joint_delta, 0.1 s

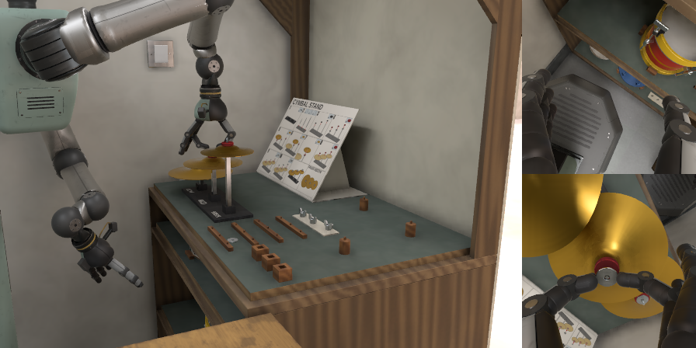R joints 114 25 -116 109 -69 16 32, 491 -108 978, 0 0 -100, -77 64 0, 19, tips 0 -21 129, 23 82 142, 0 16 130, -23 85 142. L joints 16 -4 -95 82 -69 -107 -84, 208 -81 650, 53 15 -83, 37 -93 6, 126, tips 0 76 145, 23 -74 147, 0 -74 147, -23 -74 147. Torso joints 742. Base. Camera -155 -1371 1254, 52 82 -24, 84 -54 -1

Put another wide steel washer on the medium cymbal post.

R495501497500503494499485t500504498i500500500m500494497r500501499 B500500500
